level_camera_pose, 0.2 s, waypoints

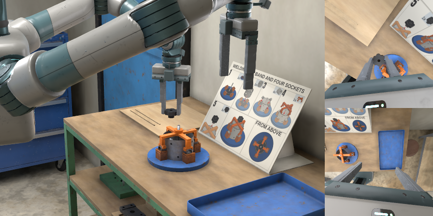R 198 388 1409, 0 100 0, 35 0 -94, 128. L 33 624 1821, 0 100 0, 97 0 -26, 44. Camera 751, 0 32 95, 100 0 0
R550597602500600500535500406128 L508656705500600500597500474044

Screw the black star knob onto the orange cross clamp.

L511651690500600499599500489034
